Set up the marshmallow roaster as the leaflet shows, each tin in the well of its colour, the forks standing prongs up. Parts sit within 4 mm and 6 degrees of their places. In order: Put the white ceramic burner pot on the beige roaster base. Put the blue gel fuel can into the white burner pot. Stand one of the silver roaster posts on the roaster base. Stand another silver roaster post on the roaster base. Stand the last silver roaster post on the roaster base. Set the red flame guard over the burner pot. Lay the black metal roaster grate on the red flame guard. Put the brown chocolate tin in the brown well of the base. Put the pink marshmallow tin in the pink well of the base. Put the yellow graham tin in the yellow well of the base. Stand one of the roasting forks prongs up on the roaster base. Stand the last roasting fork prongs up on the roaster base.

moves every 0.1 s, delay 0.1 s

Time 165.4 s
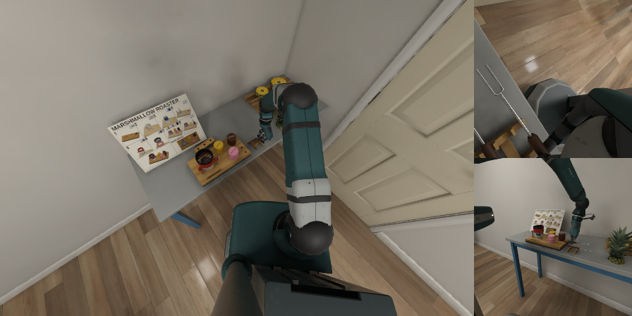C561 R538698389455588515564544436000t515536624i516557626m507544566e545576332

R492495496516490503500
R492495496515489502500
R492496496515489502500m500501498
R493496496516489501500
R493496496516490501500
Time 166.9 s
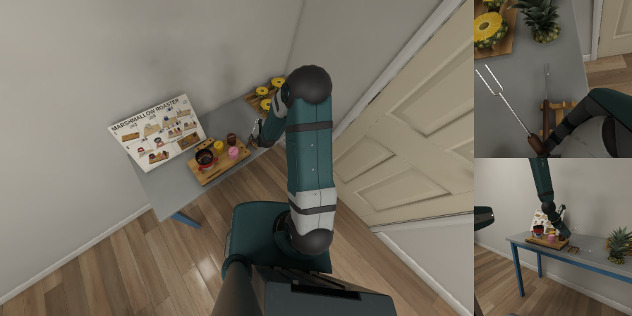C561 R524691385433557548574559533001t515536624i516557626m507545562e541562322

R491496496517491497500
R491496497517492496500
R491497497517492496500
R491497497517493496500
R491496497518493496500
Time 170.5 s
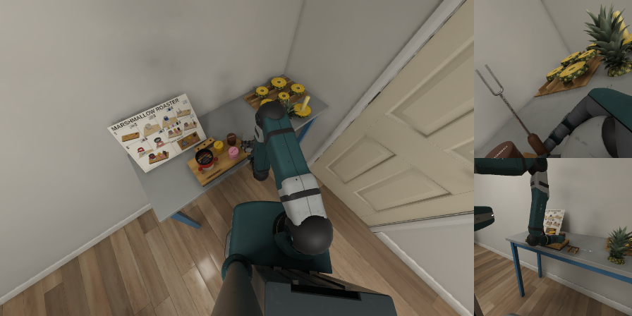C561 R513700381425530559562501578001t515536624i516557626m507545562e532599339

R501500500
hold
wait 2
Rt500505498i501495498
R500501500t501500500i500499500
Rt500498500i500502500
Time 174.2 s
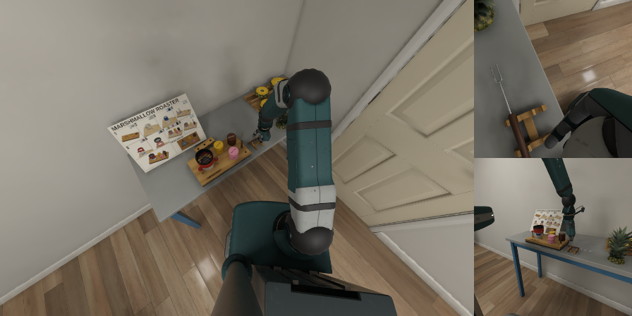C561 R533694390448580531569560459008t515530625i515564626m506543574e544567327

R505500507484510498500
R504500508484510497500
R504500508484510497500
R504500508484510496500
R505500507485510496500
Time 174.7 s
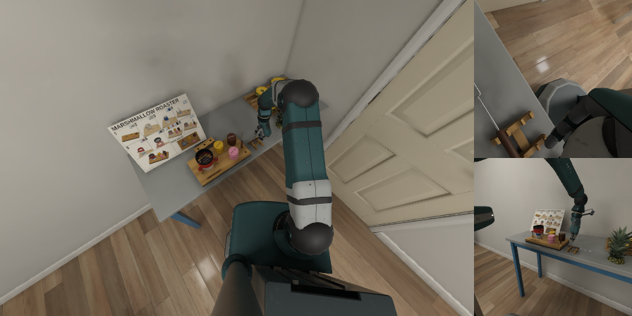C561 R536694394458589515560540431008t515530625i515564626m506543574e544579334

R505500507486509496500
R504500506488507496500
R502501504492504497500
R501501502496502499500
R501500500
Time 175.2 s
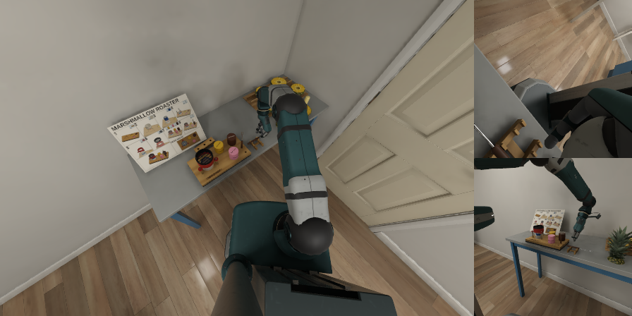C561 R538694396464593502554523419008t515530625i515564626m506543574e544593339

hold
hold
R499507501
R497514503500499500500
R496521505
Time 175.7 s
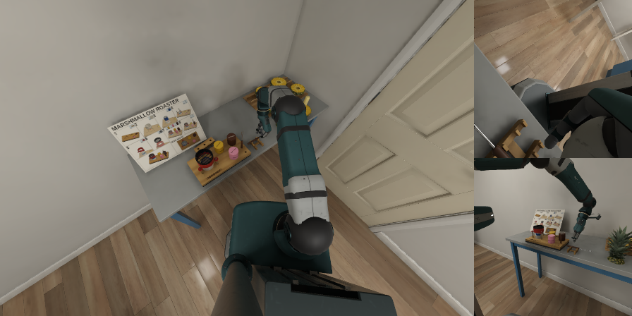C561 R537697397464593502554523419008t515530625i515564626m506543574e544596340

R495525505500499500500
R495525504
R495523504501499500500
R496519503
R497515502
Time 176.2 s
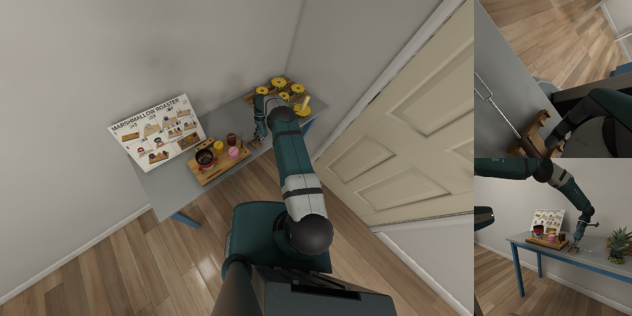C561 R534710399464593502556523420008t515530625i515564626m506543574e542608342

R499509502
R500503501
hold
hold
Rt500506500i501493500
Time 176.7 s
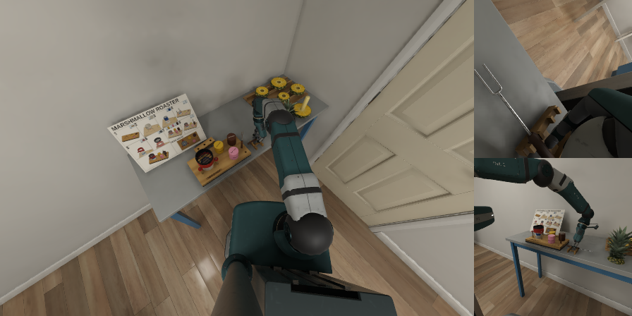C561 R534712399464593502556523420008t515530625i515564626m506543574e542611342

hold
Rt500506500i501492500
Ri501494500
Rt500504499i501494498m500500499
Rt501509497i502490496m500500497
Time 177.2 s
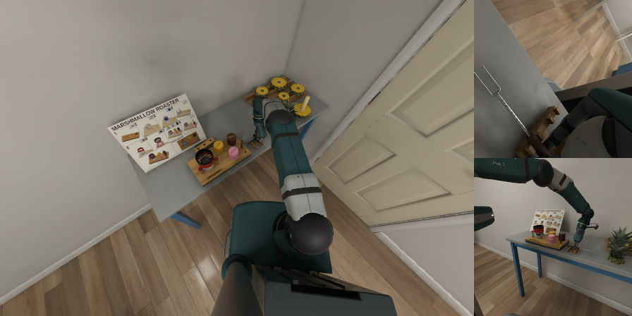C561 R534712399464593502556523420001t515534625i516557627m506543574e542611342

R500499500t501512496i502488495
R500491500m500500497
R500482499500499501500i501489496m500500497
R499475498502498501500m500500497
R499473497505497502500m500500497
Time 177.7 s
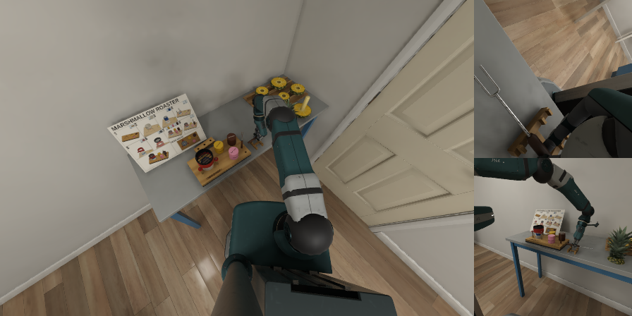C561 R534705399463593503557524421000t515535625i516556626m506543569e542603341

R498479495509495503500
R497487492512492504500m500500497
R496492490514491505500
R496494490515490504500
R496495491516490504500m500500497
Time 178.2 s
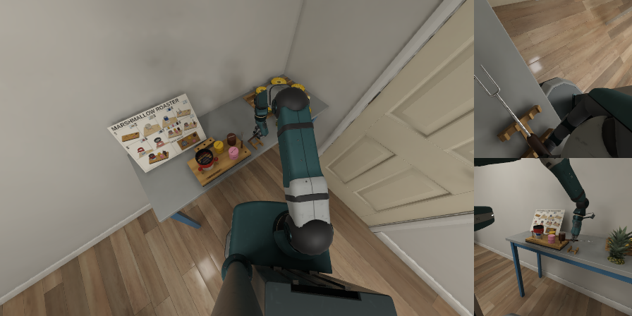C561 R532698395455588518564545438000t515535625i516556626m506543566e542581335

R496496491516490503500
R496496491516490503500
R496496490516490502500t502511496m500501499
R496495490516490502500
R496495491516490501500
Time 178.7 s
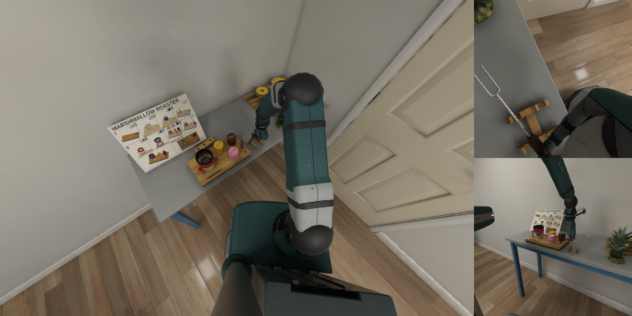C561 R530696391446577533570563468001t515535624i516556626m507544563e543567327

R496496492516490501500
R496497492516490500500
R496497491516490499500
R496496491516490499500
R496496491516490499500
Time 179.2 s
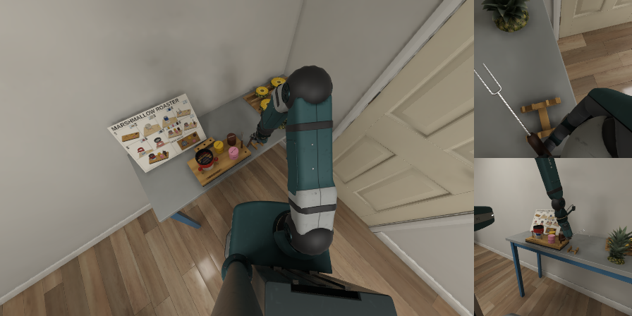C561 R527693387438566543574568502001t515535624i516556626m507545563e542561322

R495496492516491498500
R495496492516491498500
R495496492517491497500
R496496491517491497500
R495497491517492497500
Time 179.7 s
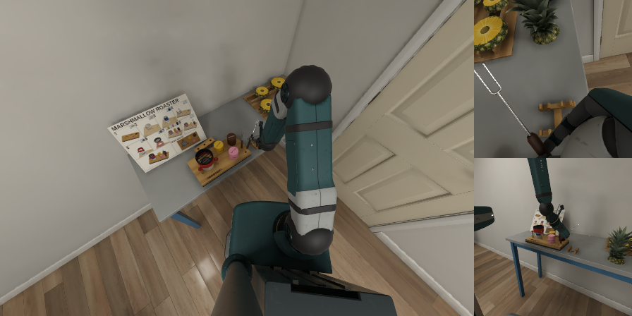C561 R525690383433554551573558535001t515535624i516556626m507545563e541562322

R495497492517492497500
R495497492517493496500
R495496492517493496500
R494496492517493495500
R494497491518493495500
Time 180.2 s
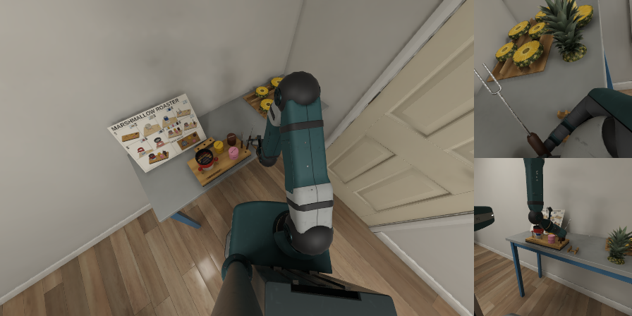C561 R522688378429543556571537560001t515535624i516556626m507545563e539569328

R495497492518494495500
R495497492518495495500
R495498492517495495500
R495501493515496496500
R496505495512497497500
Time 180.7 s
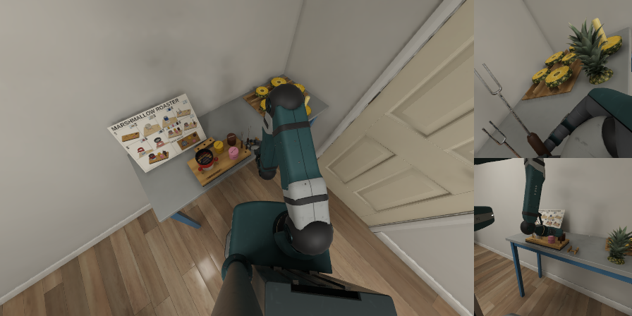C561 R520686374427532561566509574001t515535624i516556626m507545563e536583335

R497512497508498498500
R498517498505499499500
R500513499
hold
hold
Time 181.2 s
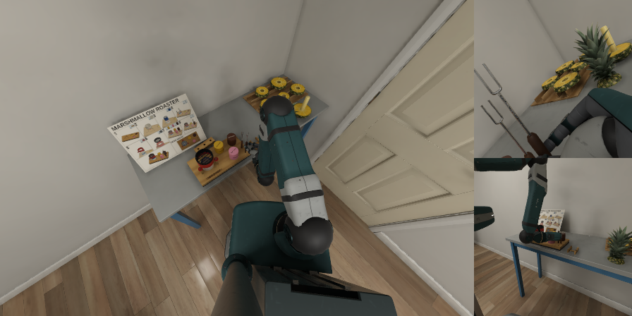C561 R519692373427528562565502576001t515535624i516556626m507545563e535593338

hold
hold
B502500493
B507500480
B511500466
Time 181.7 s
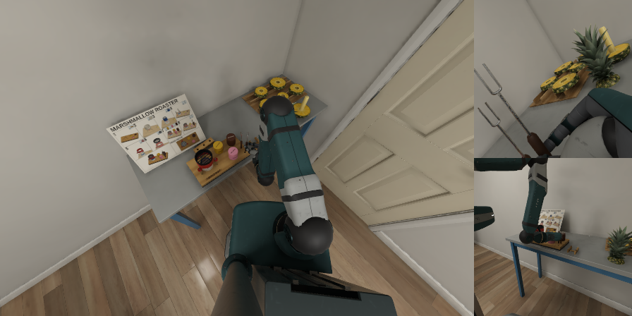C561 R519691374427528562565502576001t515535624i516556626m507545563e535593339

B515499454
B519499443
R501500500 B522499435
B524499430
R501500500500500500500 B525498426
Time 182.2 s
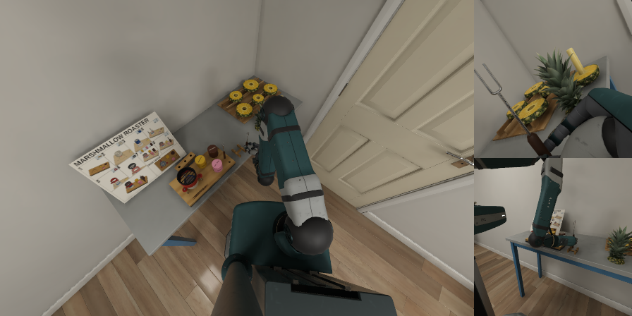C561 R519692373427528562565502576001t515535624i516556626m507545563e535593338

B525498426
B523498429
B521499436
B519499444
B516499453
